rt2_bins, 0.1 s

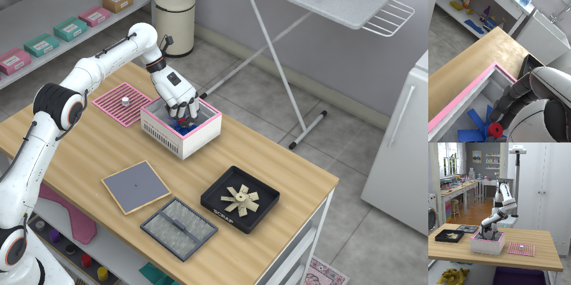R 761 141 67, 0 -1 -100, 21 -98 1, 23, tips 21 44 177, 34 89 178, 8 88 178, -14 61 79, -31 59 72. Base. Camera -117 -863 1318, 50 49 -71, 73 -68 6

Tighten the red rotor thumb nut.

0 128 128 128 127 128 155 200 128 128 128 128 127 128 128 128 128 128 128 128 128 128 128 128 128 128
